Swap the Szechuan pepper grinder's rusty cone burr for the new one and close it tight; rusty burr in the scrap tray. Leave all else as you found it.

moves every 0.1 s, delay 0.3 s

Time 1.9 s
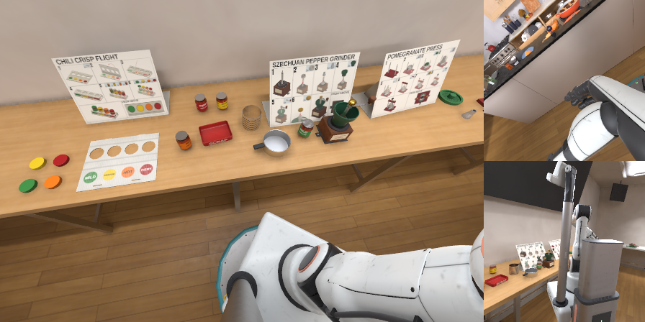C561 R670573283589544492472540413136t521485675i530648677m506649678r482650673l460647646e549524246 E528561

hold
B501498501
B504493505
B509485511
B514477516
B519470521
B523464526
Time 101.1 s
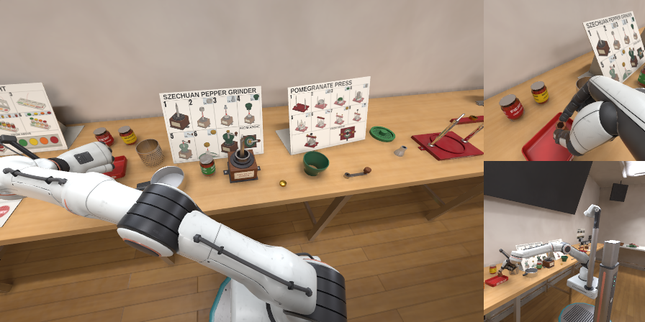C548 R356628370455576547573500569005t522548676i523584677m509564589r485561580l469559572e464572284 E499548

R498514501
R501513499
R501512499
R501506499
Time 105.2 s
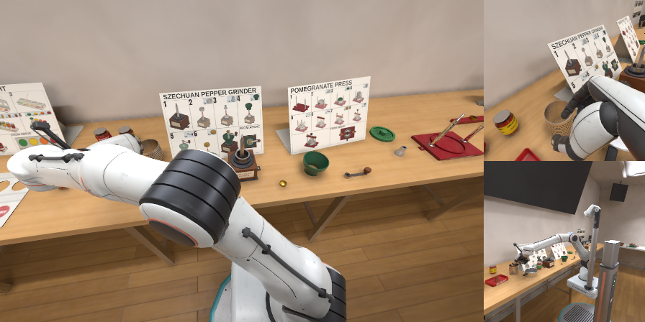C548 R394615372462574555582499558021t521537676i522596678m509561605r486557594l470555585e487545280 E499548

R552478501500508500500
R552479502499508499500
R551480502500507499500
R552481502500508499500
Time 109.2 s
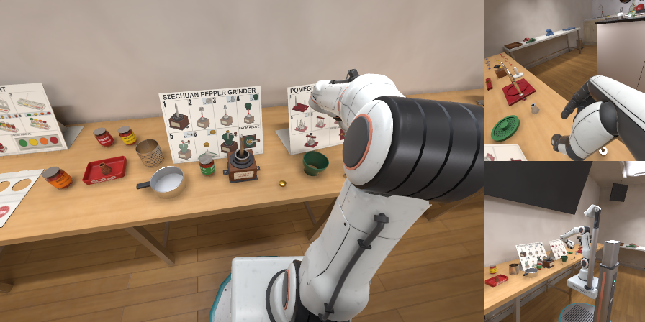C548 R625611391551571548568500427021t521537676i522596678m509561605r486557594l470555585e544532288 E499548

R551522507501507499500
R550521507501507499500
R550521508501507499500
R550521508501507499500
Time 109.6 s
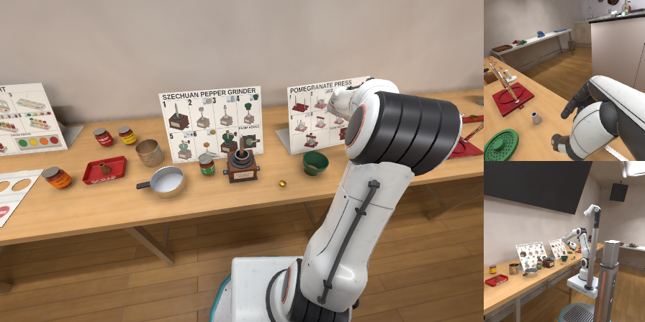C548 R645619394556571543561500421021t521537676i522596678m509561605r486557594l470555585e550537299 E499548

R548521507501507499500
R539517505500505499500
R527511503500503499500
R514505501501502498500
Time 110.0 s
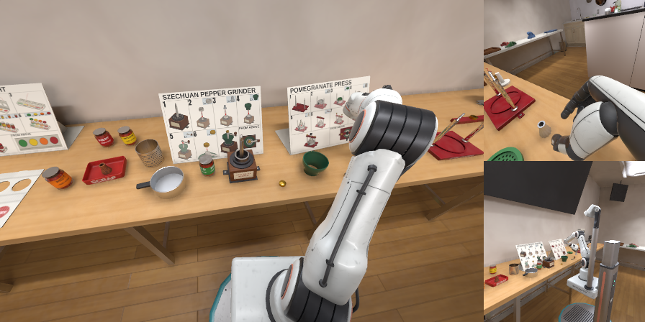C548 R669630397561570536551500414021t521537676i522596678m509561605r486557594l470555585e565552315 E499548

hold
hold
hold
hold
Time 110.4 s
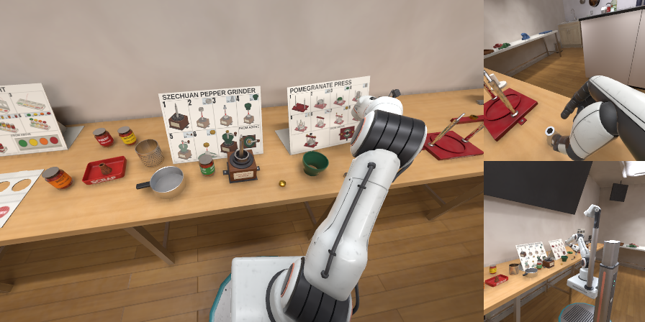C548 R676633398563570534548500412021t521537676i522596678m509561605r486557594l470555585e569557319 E499548

hold
R499499500
R498499500
hold
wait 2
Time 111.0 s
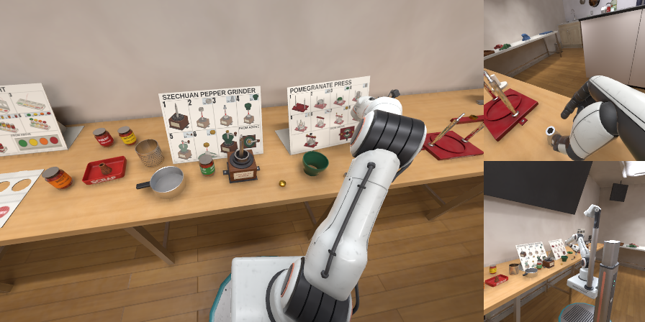C548 R676633398563569535548500412021t521537676i522596678m509561605r486557594l470555585e569557319 E499548

R506504502
R513510505
R516514506
R514513506
R510511504
